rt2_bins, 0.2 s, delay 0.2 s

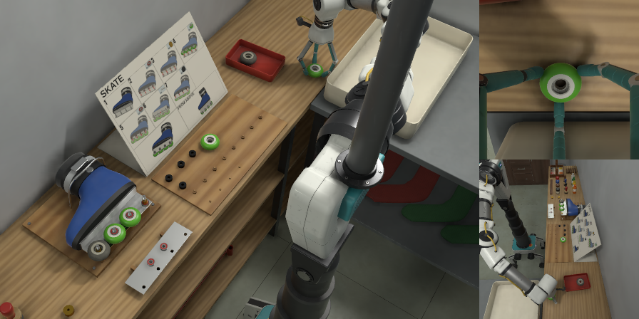R 382 -737 16, 0 0 -100, -51 -86 0, 52, tips 0 -30 199, 29 17 199, -29 17 199. Base. Camera -178 689 1487, 30 -52 -80, -84 -55 4

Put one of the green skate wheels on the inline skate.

0 128 128 149 128 128 128 201 128 128 128 128 128 128 128 128 128 128 128 128
